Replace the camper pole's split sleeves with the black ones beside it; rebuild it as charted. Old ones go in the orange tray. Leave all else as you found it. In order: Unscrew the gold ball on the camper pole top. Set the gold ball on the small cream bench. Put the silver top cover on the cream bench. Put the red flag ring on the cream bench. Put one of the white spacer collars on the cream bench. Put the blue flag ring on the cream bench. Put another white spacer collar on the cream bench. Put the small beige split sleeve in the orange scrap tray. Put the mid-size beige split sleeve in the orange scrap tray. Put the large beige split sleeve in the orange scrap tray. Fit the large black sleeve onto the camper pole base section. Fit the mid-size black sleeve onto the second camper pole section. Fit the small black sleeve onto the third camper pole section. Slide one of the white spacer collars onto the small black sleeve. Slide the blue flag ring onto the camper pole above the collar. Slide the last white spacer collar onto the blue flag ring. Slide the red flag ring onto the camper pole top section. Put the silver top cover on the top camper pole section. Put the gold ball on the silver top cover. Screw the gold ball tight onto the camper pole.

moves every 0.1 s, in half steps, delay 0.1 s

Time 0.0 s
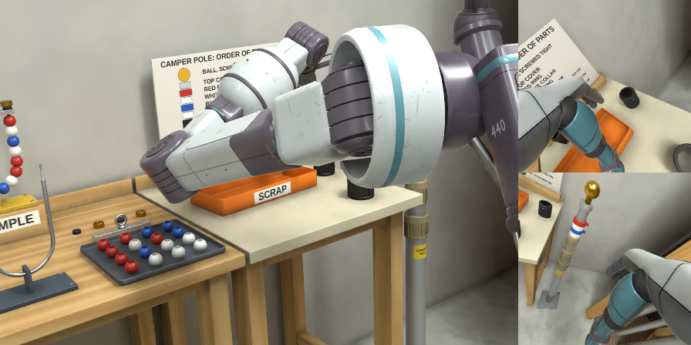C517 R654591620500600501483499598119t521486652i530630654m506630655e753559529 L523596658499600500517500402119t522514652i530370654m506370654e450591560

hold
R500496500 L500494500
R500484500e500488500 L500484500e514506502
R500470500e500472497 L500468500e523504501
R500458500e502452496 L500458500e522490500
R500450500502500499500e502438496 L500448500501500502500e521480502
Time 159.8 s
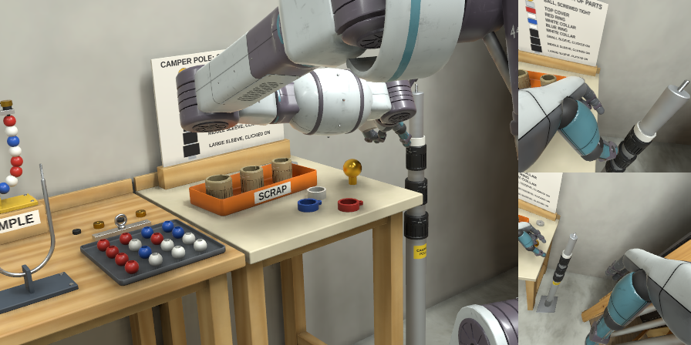C517 R654552620499600501483499598119t521486652i530630654m506630655e749479523 L574608653547571552574500433043t522486653i521399655m509445592e469557559

L387514432500506500500e396480409
L390516430500506500500e401476403
L392514432499506498500e405472398
L390514433499506498500e411468394
L390514433500506500500e420464388
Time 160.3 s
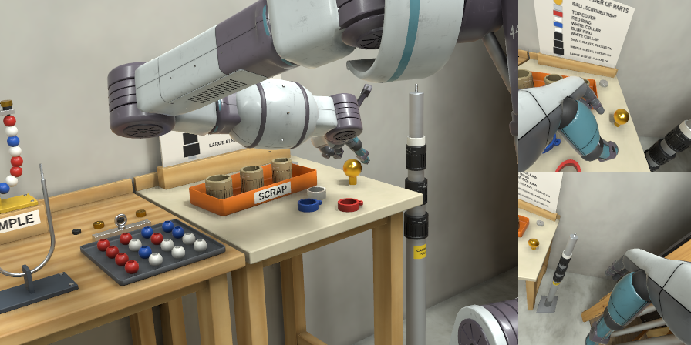C517 R654552620499600501483499598119t521486652i530630654m506630655e749479523 L544612634550571550570500429043t522486653i521399655m509445593e441552534

L390514433500506500500e427458385
L390516433500506500500e436456384
L397514435499506498500e447456388
L407510443499506498500e458458398
L429510454e471466423
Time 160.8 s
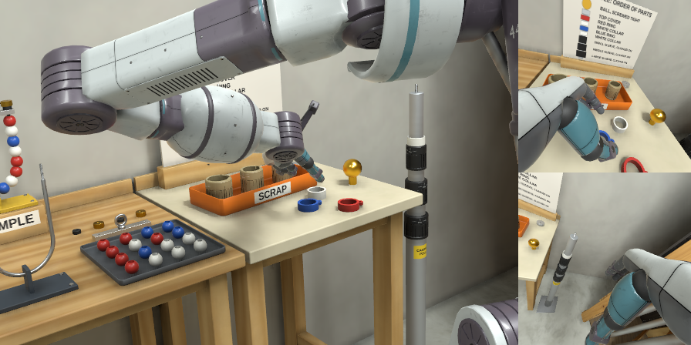C517 R654552620499600501483499598119t521486652i530630654m506630655e749479523 L515616616553571547567500425043t522486653i521399655m509445593e423541503

L452506470500502500500
L476502487
hold
L498502501
hold
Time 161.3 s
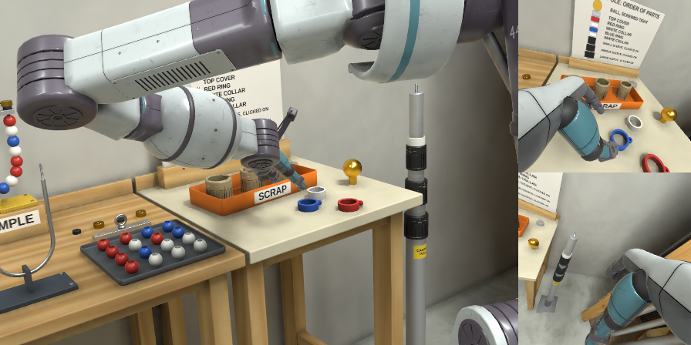C517 R654552620500600501483499598119t521486652i530630654m506630655e749479523 L506617610554571546565500424043t522486653i521399655m509445593e419536490

hold
hold
L511518509
L521536520
L527548525
L529550528
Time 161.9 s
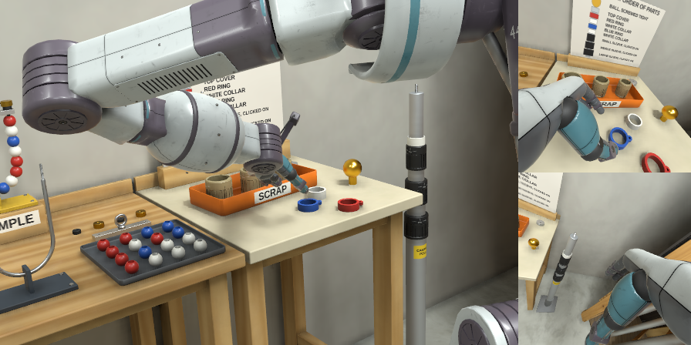C517 R654552620500600501483499598119t521486652i530630654m506630655e749479523 L508621612554571546565500424043t522486653i521399655m509445593e420539494

L532548524e524536544
L530542523t500498500i501502500
L526534521t500495500i501505500
L521530517t500491500i501508500
L512516511t499489500i500510500
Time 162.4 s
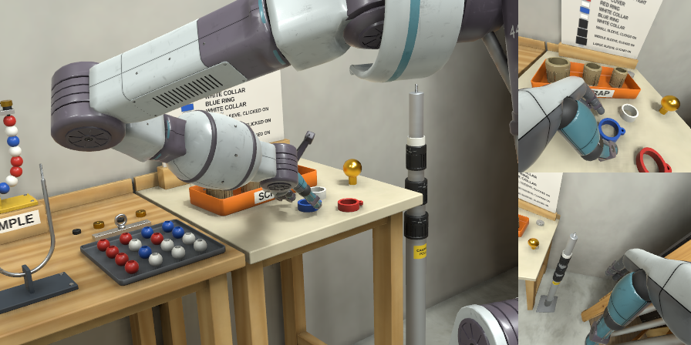C517 R654552620500600501483499598119t521486652i530630654m506630655e749478523 L516633619554571546565500424040t522484653i522401655m509445593e426549504

Lt499500500i500501500
Lt500496499i500506499m500500499
Lt500490498i501511498m500501496
Lt501483497i502517497
Lm500500496
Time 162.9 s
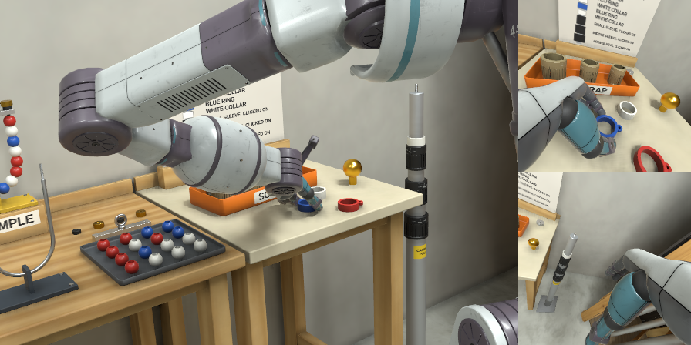C517 R654552620500600501483499598119t521486652i530630654m506630655e749478523 L518635620554571546565500424029t522476653i522409654m509446592e427551506

Lt501484497i502516497m500500496
Lm500500496
Lm500500496
Lm500500496
L500496500
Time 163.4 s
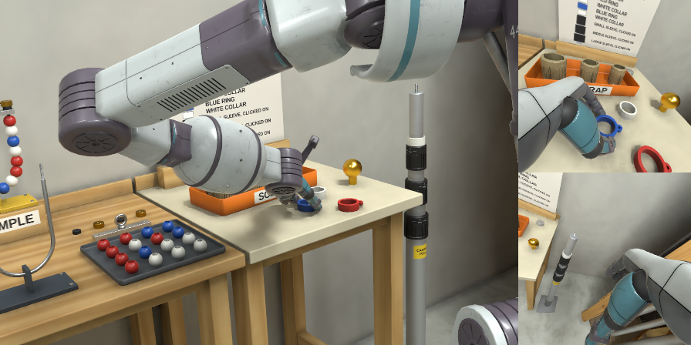C517 R654552620500600501483499598119t521486652i530630654m506630655e749478523 L518635620554571546565500424027t522475653i522410654m509446585e427551506

L500476500m500500496
L504452502e491474501
L515434511e493468515
L531424520m500498498e501474526
L556420534500498500500e514486551
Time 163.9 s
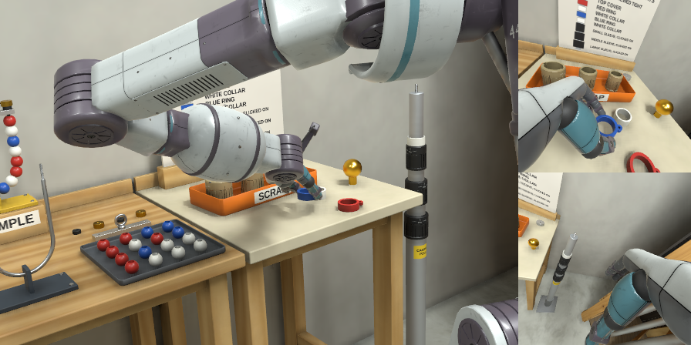C517 R654552620500600501483499598119t521486652i530630654m506630655e749478523 L519626621554570547566500425027t522475653i522410654m509446580e426546507

L575422548500496500500e530494574
L585428555498494501500e540500589
L587424559e548496593
L588426556500496500500e553494594
L586424557500494500500e559490595
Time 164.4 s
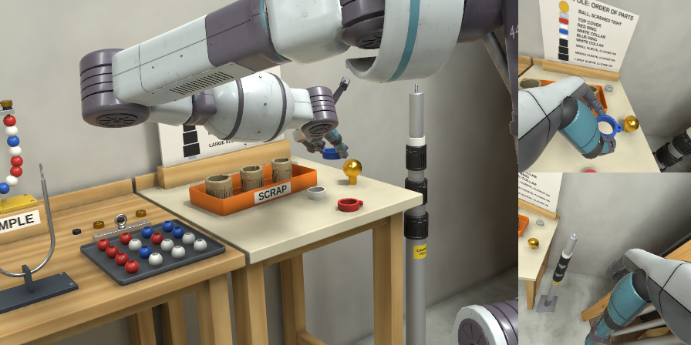C517 R654552620500600500483500598119t521486652i530630654m506630655e749478523 L538605634552571548568500427028t522475653i522410654m509444578e434544527

L585424555500494500500e565488594
L587424554500494500500e568484591
L588426556e574480589
L588426556500496500500e578478584
L585424555501494502500e583474581
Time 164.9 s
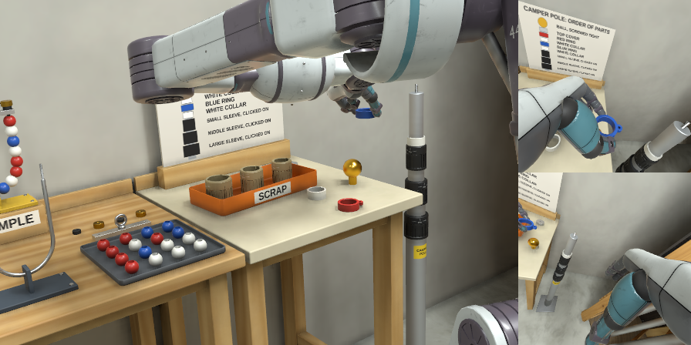C517 R654552620500600501483499598119t521486652i530630654m506630655e749478523 L561584650550570550572499430028t522475653i522410654m509444578e451540552

L585426555501494502500e585470577
L584440554500496500500e587474569
L582452555500496500500e586480560
L580472552e584488551
L574496546e579498540
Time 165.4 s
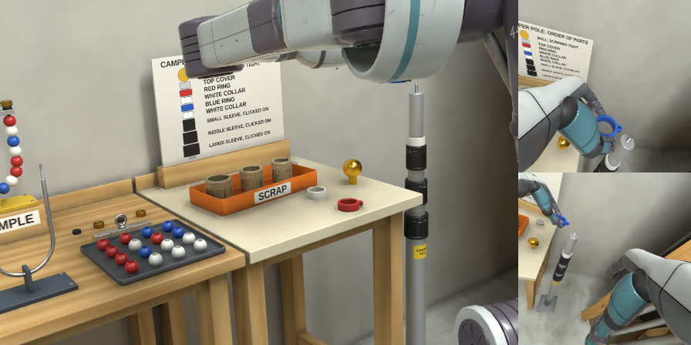C517 R654552620500600501483499598119t521486652i530630654m506630655e749478523 L584566665547571552575500433028t522475653i522410654m509444578e474533572

L554520536e557510526
L531536520e535520512
L510548508e516528501
L501540502e505522497
L497526500
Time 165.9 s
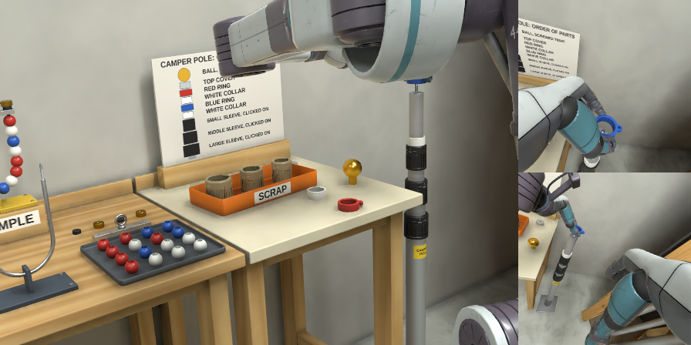C517 R654552620500600501483499598119t521486652i530630654m506630655e749479523 L597572673547571553575500434028t522475653i522410654m509444578e488536578

hold
hold
hold
L500506500
L500510500
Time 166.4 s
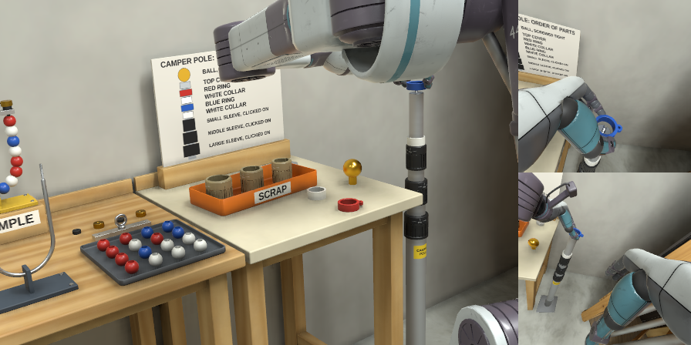C517 R654552620500600501483499598119t521486652i530630654m506630655e749479523 L597575673547571553575500434028t522475653i522410654m509444578e488538578

L500512500
L500512500
L500514500
L500512500
L500506500
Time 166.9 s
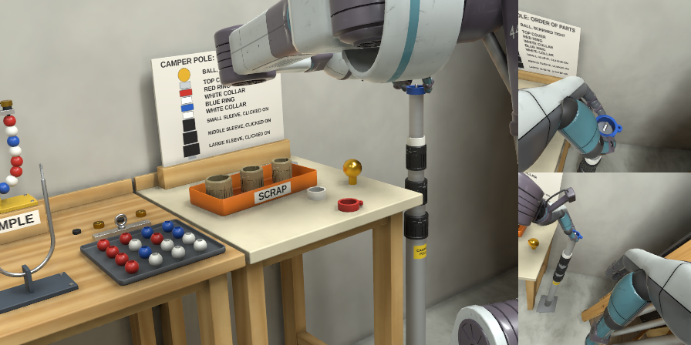C517 R654552620500600501483499598119t521486652i530630654m506630655e749479523 L597578673547571553575500434028t522475653i522410654m509444578e488540577

hold
hold
L500520500
L500544500e505518497
L500566500e505526494
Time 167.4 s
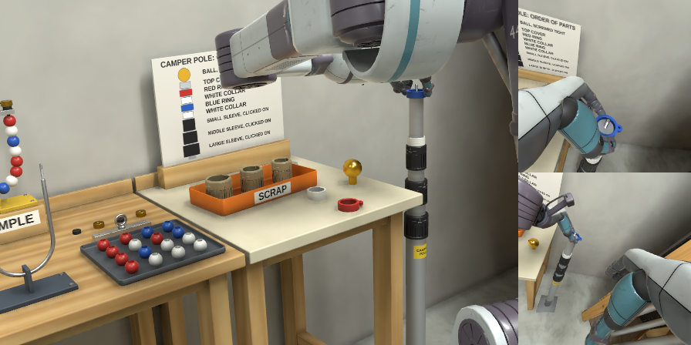C517 R654552620500600501483499598119t521486652i530630654m506630655e749478523 L597582673547571553575500434028t522475653i522410654m509444578e488541577

L500574500e506534491
L499580498e508540490
L499578498e508540490
L498558501e509530492
L500540500e505520494
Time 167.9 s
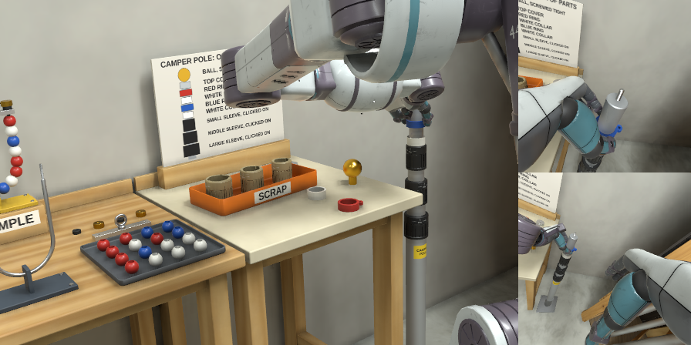C517 R654552620500600501483499598119t521486652i530630654m506630655e749479523 L597602674547571553575500434028t522475653i522410654m509444578e490550575

L500526500e505512497
L500524497
L500512500
L500504500
hold
hold
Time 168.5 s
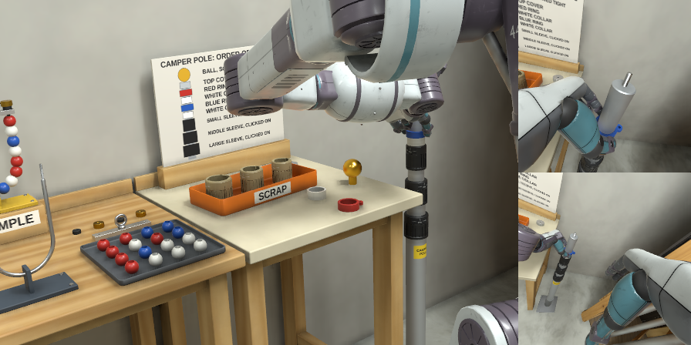C517 R654552620500600501483499598119t521486652i530630654m506630655e749478523 L597607674547570553575500434028t522475653i522410654m509444578e491554574

L500502500t500488498i501512498
L500500500t500496500i501504500
Lt500501500i500499500
hold
Lt500501500
Li500499500
Lt500503500i500497500
L499498498t500507500i500492500m500501504
L487492485t499508500i499491500m500502509
